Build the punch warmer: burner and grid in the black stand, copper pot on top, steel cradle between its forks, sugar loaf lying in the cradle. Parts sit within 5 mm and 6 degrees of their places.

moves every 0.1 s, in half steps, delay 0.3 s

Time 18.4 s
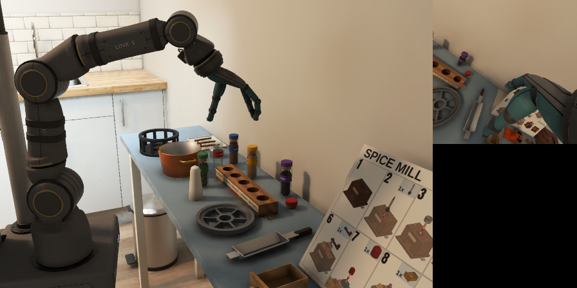C518 R513553474500600500598500518080t513490603i518589604m503590605e414531469

hold
B501503501
B502511505
R502500502 B504523509
B505535514
B507546518
B508555522
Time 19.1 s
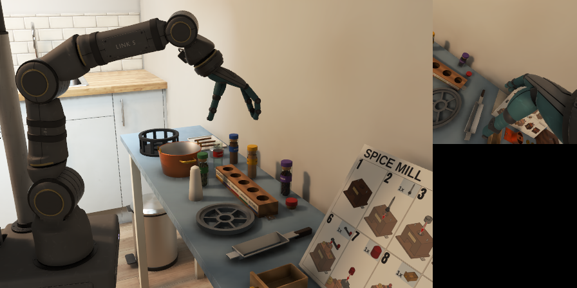C518 R513553479500600500598500519080t513490603i518589604m503590605e414531474

B509562525
B509566527
B510569528
B510570528
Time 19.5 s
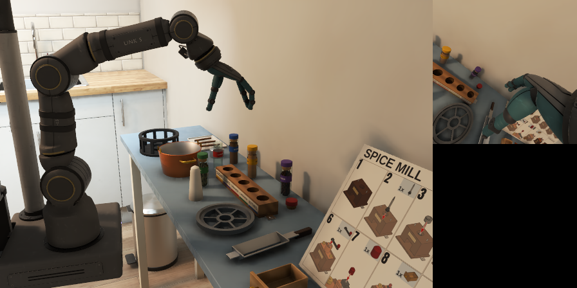C518 R511553508500600500597500524080t513490603i518589604m503590605e412531496

B510568527
B509564526
B508558524
B507550520
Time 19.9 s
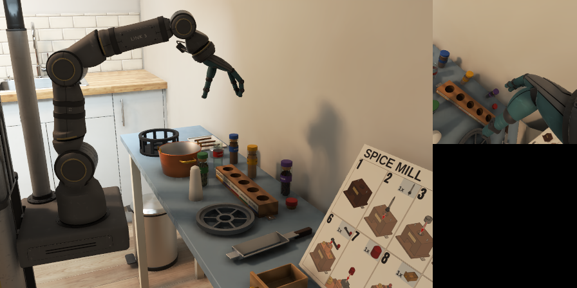C518 R506553546500600500595500532080t513490603i518589604m503590605e409531526

B506540516
B505529512
R503500494 B503517507
hold
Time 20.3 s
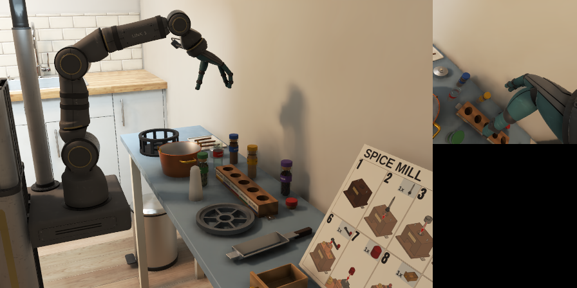C518 R500553573500600500593500538080t513490603i518589604m503590605e404531547

hold
hold
hold
hold
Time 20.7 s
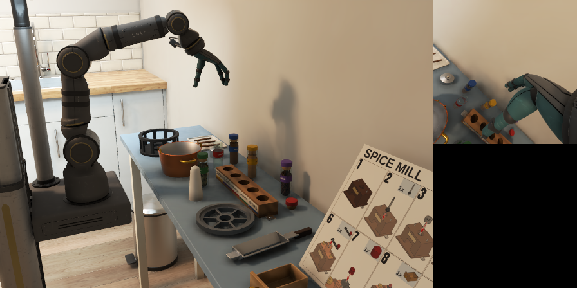C518 R499553578500600500592500539080t513490603i518589604m503590605e403531552

hold
hold
R503522519500502500500t500503501i500497501m500496500
R504546539500506500500t500510503i500493502
R507574566500510500500t500502501i500498501m500498500
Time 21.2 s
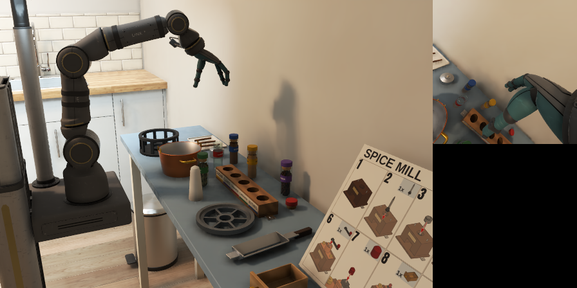C518 R499553578500600500592500539080t513490603i518589604m503590605e403531552

R508590580500512500500t500509502i500494501m500496500
R509600590500512500500t500498499i500501499m500499500
R509604592500512500500
R507606592500512500500m500501500
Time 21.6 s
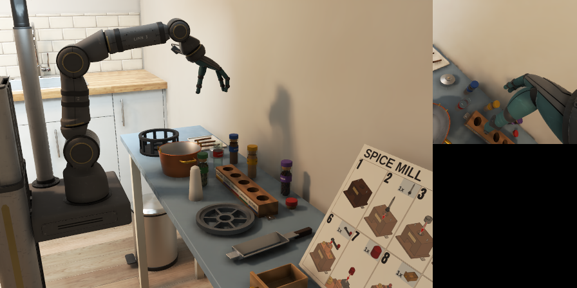C518 R500562587500600500594500535077t513495605i518584606m503586605e403531552

R507606592500512500500i500502500
R507604592502512500500
R509604592502512498500
R509606592502514498500
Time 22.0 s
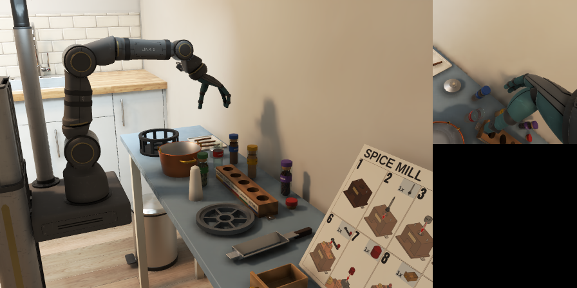C518 R501579601500600499596501528079t513494604i518586605m503585605e407531555

R509606590500514498500
R507608588500514500500
R506606582502514500500
R505598565502512500500
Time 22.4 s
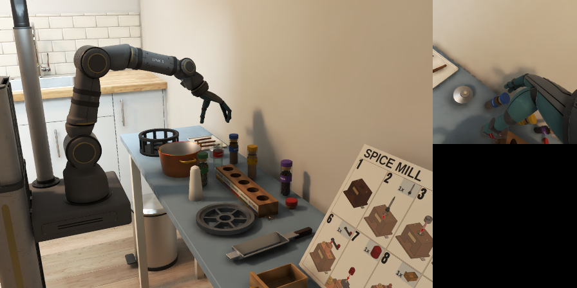C518 R502596616500600500598500521079t513493604i518586605m503585605e416533561

R503582547
R504552527
hold
R502508502
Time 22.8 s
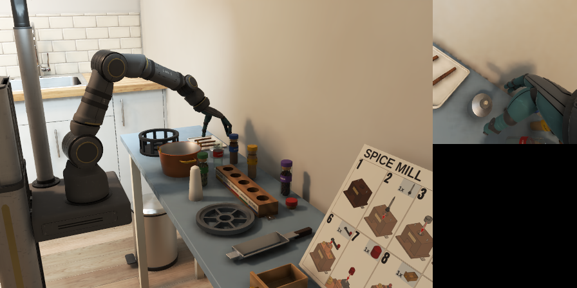C518 R503612628500600500599500514079t513493604i518586605m503585605e425538569

hold
hold
hold
hold
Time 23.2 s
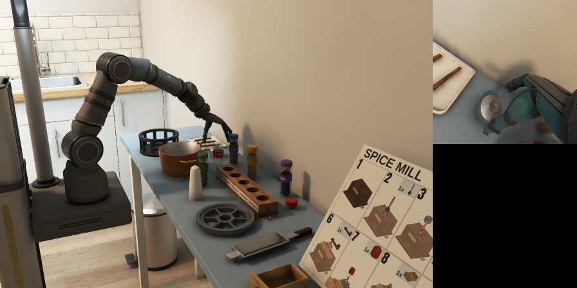C518 R503615629500600500599500514079t513493604i518586605m503585605e426539571

hold
R503498496500502500500
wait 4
R502516498t500507500i500495500m500495500
R502532498
R502546498t500506500i500495500m500495500
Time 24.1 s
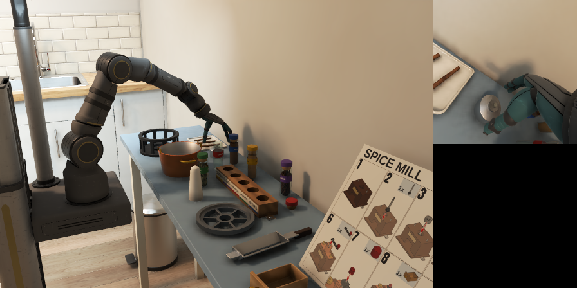C518 R503615629500600500599500513079t513493604i518586605m503585605e426539571

R502548498t500506500i500496500m500495500
R500544500t500507500i500495500m500495500
R500534500t500507500m500495500
R500522500t500506500i500496500m500495500
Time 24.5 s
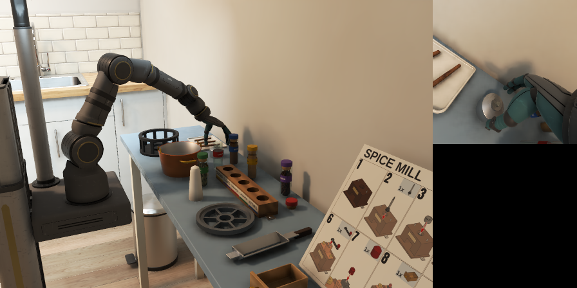C518 R503620629500600500599500513067t513500604i518580605m503580605e428540573

Rt500505500i500495500m500495500
Rt500500501m500495500
Rt500499500i500495500m500499500
Rt500507500i500497500m500499500
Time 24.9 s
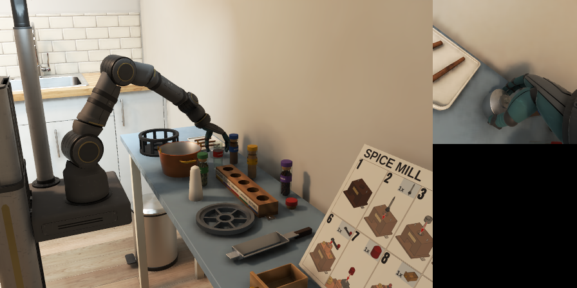C518 R503626629500600500599500513054t513508604i518575605m504574605e429541574

Rt501520497i500491499m500496499
Rt502531493i500484498m500491498
Rt502531493i499482498m500489498
Rt502531492i499479497m500487498
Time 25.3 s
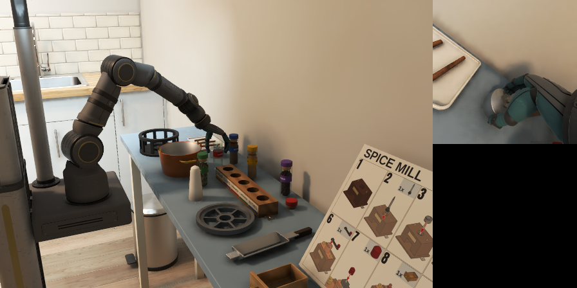C518 R503626629500600500599500513051t513508605i518572605m504572605e429541574

R500498498
hold
Rt503531492
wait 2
R496468501
R487436504
R464402513
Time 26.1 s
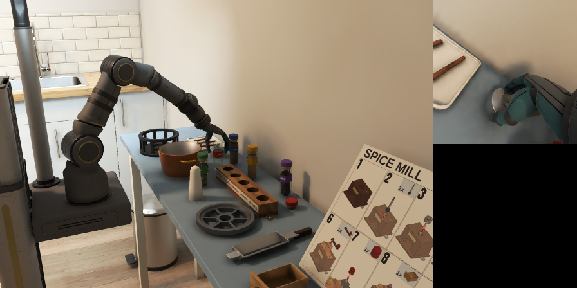C518 R503626629500600500599500513048t513511605i518571605m503572605e429541574

R436390521
R411392529
R394404535
R379426541
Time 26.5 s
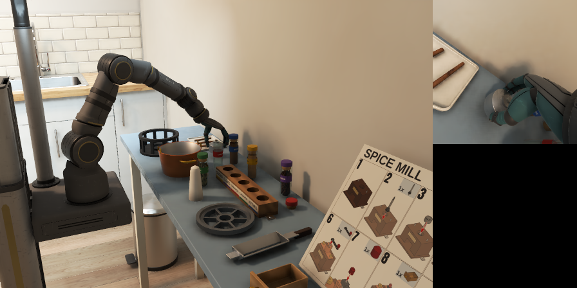C518 R500616630500600500599500513047t513511605i518571605m503572605e424537571

R370446544
R362470546
R360488546
R358506548
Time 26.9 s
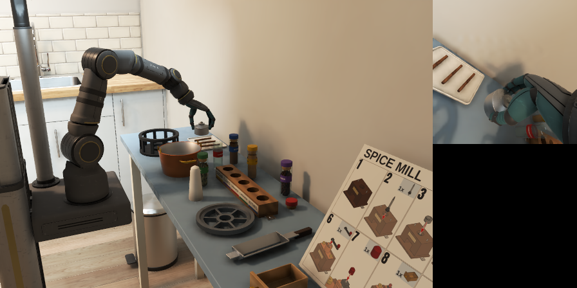C518 R483601636500600501599500513047t513511605i518571605m503572605e414533566

R364518547
R383530539
R409536531
R445528518
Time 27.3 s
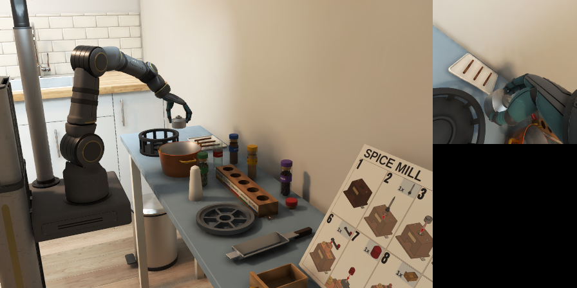C518 R460599643500600500599500513047t513511605i518571605m503572605e409532566

R473516508
Rt501531492m501488498
hold
hold
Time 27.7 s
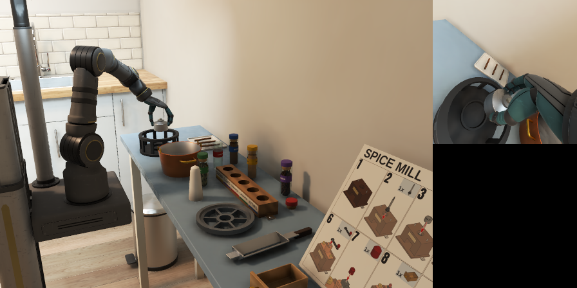C518 R446605648500600500599500513047t513511605i518571605m503572605e408533568

hold
R500508502
R499520506498500500500
R499536506
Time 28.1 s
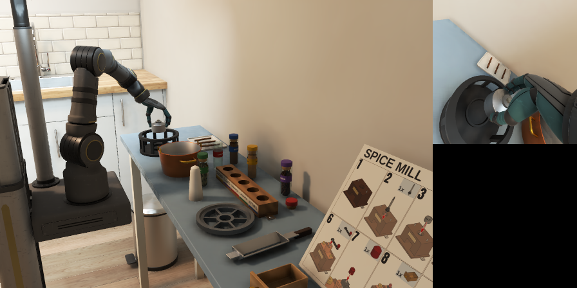C518 R445605648500600500599500513047t512511604i518571605m503572605e408533568

R499550504
R500562502
R500566500
R502562498
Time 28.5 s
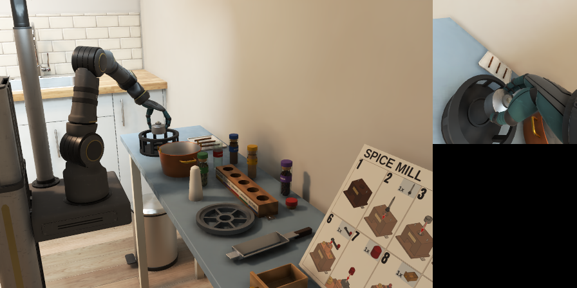C518 R445609649500600499599500513047t512511604i518571605m503572605e409534571

R502552498
R502538498
R500528498
hold
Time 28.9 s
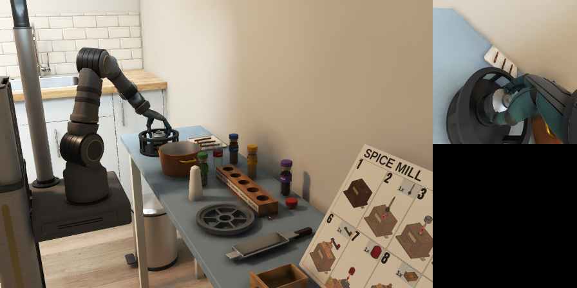C518 R445619650500600499599500513047t512511604i518571605m503572605e411536575

hold
hold
hold
Rt501516497i499490499m501494499
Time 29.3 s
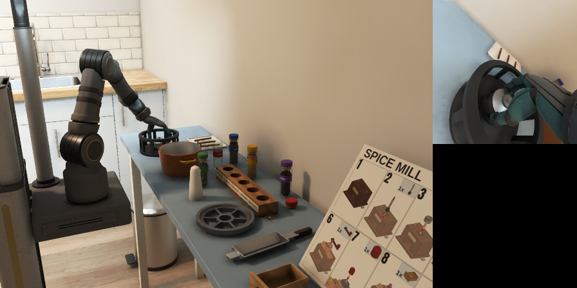C518 R445623650500600499599500513047t512511604i518571605m503572605e412536576

R502500498t501500500i500499500m500499500
Rt500499500i500501500m500501500
R502492498500500500500t500499500i500502500m500502500
R502466498t500499500i500502500m500502500
R503434496t500498500i500503500m500503500
R506400487500498500500t500490500i500508500m500508500
R513386469t500487500i500510500m500512500
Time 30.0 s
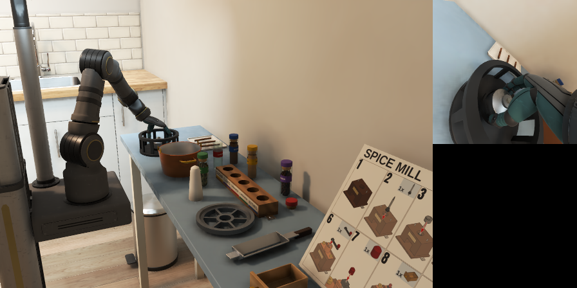C518 R445622649501600499599500513053t512508604i518573605m503574605e411536576

R525400437500496500500t500490500m500508500
R540424407500496500500i500503500m500503500
R550452382500494500500m500498500
R555470371500492500500t500501500
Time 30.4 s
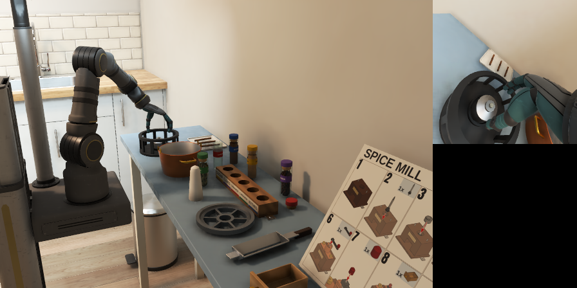C518 R447606646501600499599499514075t512496605i518583605m503584605e407533567

R556480365500492502500
R556484365500492502500
R556486365500494500500
R558486365500494500500
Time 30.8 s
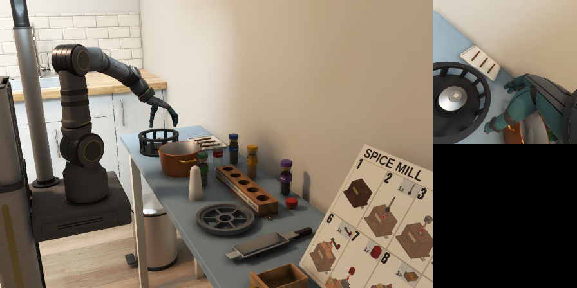C518 R455600627501600500598499518074t512496605i518583605m503583605e398531551

R558488365498494500500
R558488365498492500500
R556488367498492500500
R556488367498492500500
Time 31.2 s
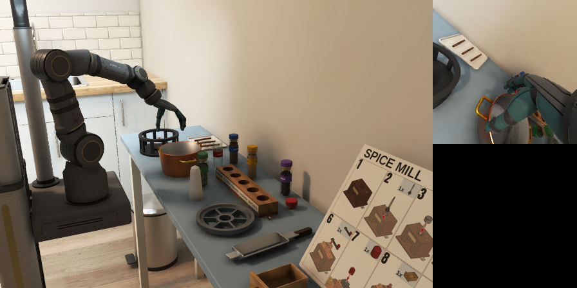C518 R464597605500600500598500522074t512496605i518583605m503582605e389533538

R556488367500494500500
R556488365500494500500
R558486365500494500500e500516460
R558486365498492500500e508514461
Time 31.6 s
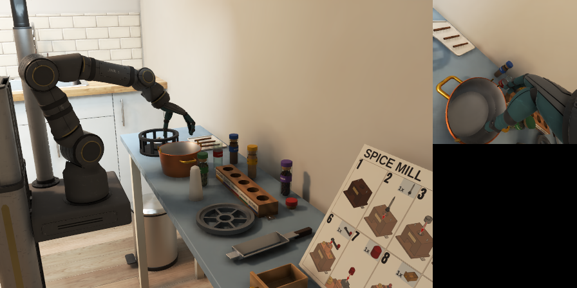C518 R473595584500600500597500526074t512496605i518583605m503582605e385536530

R558488365498492500500e518512462
R556488365498492500500e521512465
R556492365498494500500e528512464
R558494365498494500500
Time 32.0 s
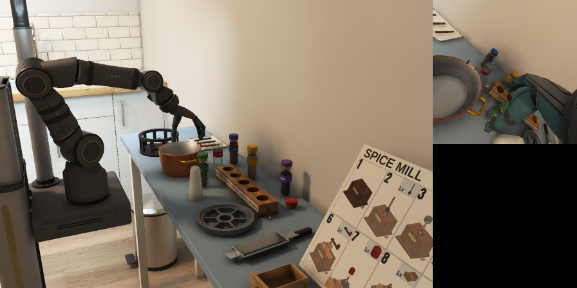C518 R482593562500600501595500530074t512496605i518583605m503582605e385539524

R558506367498494500500
R558518369498492500500
R553536372498492500500
R552552376498492500500e551538441
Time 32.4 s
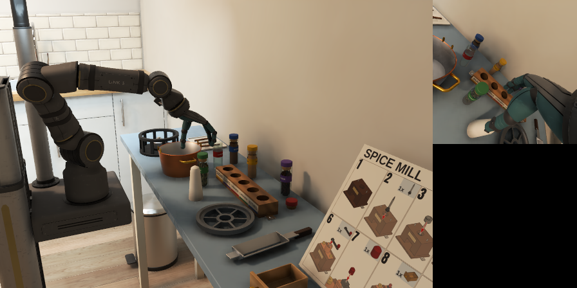C518 R492592541500600501594500534074t512496605i518583605m503582605e391541518

R550570382500494500500
R547584390500494500500
R543594397500494500500
R540598405498494500500
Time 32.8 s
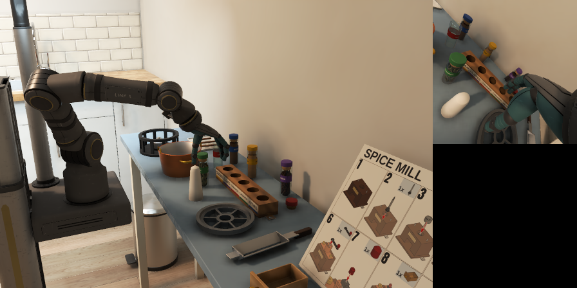C518 R500599521500600501593500538074t512496605i518583605m503582605e399546509

R534590418498494500500
R528576435
R518550458
hold
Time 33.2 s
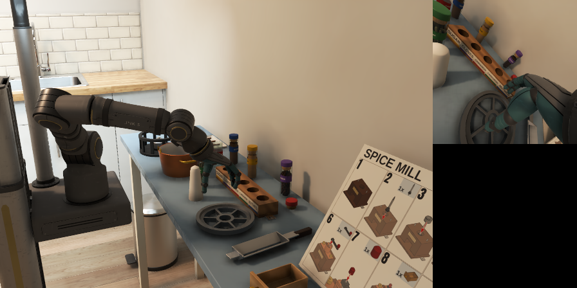C518 R507614505500600501591500541074t512496605i518583605m503582605e407557500

hold
hold
hold
hold
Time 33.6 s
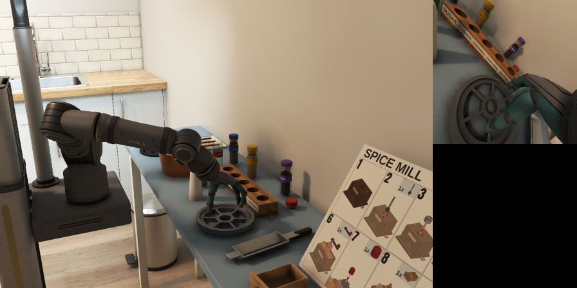C518 R509620499500600500591500542074t512496605i518583605m503582605e410561497

hold
hold
R501498504
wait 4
R500522502t500505500i500495500m500495500
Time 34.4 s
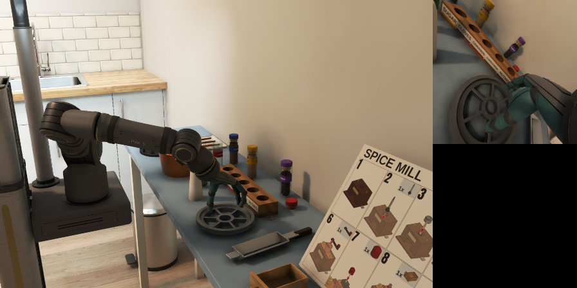C518 R509620500500600500591500542074t512496605i518583605m503582605e410561497

R500544502500498500500
R500554502i500495500m500495500
R502548500t500504500i500496500m500495500
R502530502t500504500i500495500m500495500
Rt500504500i500495500m500495500
